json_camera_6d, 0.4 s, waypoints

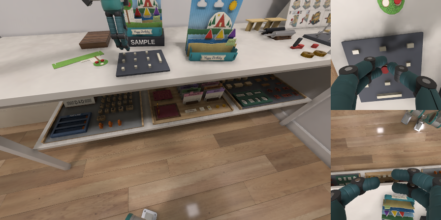R 307 -165 64, 0 64 77, -98 14 -11, 17, tips 0 -18 129, 12 16 131, -12 16 131. L -145 -233 391, 0 64 77, -3 -77 64, 4, tips 0 11 145, 12 -6 145, -12 -13 147. Base. Head 18 50. Camera 219, 0 -64 -77
{"right": {"position": [0.307, -0.165, 0.064], "rotation": [0.178, 0.754, -0.633, -0.984, 0.139, -0.111], "gripper": 0.017, "thumb": [0.000, -0.018, 0.129], "index": [0.012, 0.016, 0.131], "middle": [-0.012, 0.016, 0.131]}, "left": {"position": [-0.145, -0.233, 0.391], "rotation": [-0.999, 0.027, -0.017, -0.032, -0.770, 0.637], "gripper": 0.004, "thumb": [0.000, 0.011, 0.145], "index": [0.012, -0.006, 0.145], "middle": [-0.012, -0.013, 0.147]}, "base": [0.000, 0.000, 0.000], "head": [0.318, 0.874]}

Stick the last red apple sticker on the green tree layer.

{"right": {"position": [0.307, -0.165, 0.064], "rotation": [0.178, 0.753, -0.633, -0.984, 0.139, -0.111], "gripper": 0.017, "thumb": [0.000, -0.017, 0.130], "index": [0.012, 0.017, 0.131], "middle": [-0.012, 0.016, 0.130]}, "left": {"position": [-0.177, -0.226, 0.393], "rotation": [-0.835, 0.426, -0.349, -0.550, -0.640, 0.536], "gripper": 0.000, "thumb": [0.000, 0.008, 0.144], "index": [0.012, -0.007, 0.146], "middle": [-0.012, -0.009, 0.146]}, "base": [0.000, 0.000, 0.000], "head": [0.317, 0.874]}
